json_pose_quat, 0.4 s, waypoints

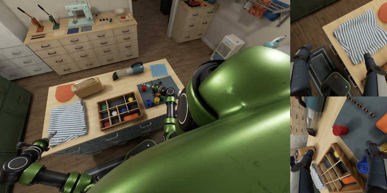R 497 -353 159, 64 14 -75, -65 -43 -63, 126, tips 0 -75 145, 12 74 146, -12 74 146. L 466 434 245, 40 31 -86, 63 -77 1, 126, tips 0 75 145, 12 -74 147, -12 -74 147. Base. Head -34 60. Camera 89 -38 933, 41 -28 -87, -56 -83 0
{"right": {"position": [0.497, -0.353, 0.159], "rotation": [0.237, -0.807, 0.476, -0.257], "gripper": 0.126, "thumb": [0.000, -0.075, 0.145], "index": [0.012, 0.074, 0.146], "middle": [-0.012, 0.074, 0.146]}, "left": {"position": [0.466, 0.434, 0.245], "rotation": [0.084, -0.909, -0.325, -0.248], "gripper": 0.126, "thumb": [0.000, 0.075, 0.145], "index": [0.012, -0.074, 0.147], "middle": [-0.012, -0.074, 0.147]}, "base": [0.000, 0.000, 0.000], "head": [-0.595, 1.051]}

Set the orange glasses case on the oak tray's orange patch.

{"right": {"position": [0.463, -0.445, 0.151], "rotation": [0.069, -0.943, 0.260, -0.197], "thumb": [0.000, -0.074, 0.146]}, "left": {"position": [0.467, 0.433, 0.245]}, "head": [-0.593, 1.051]}
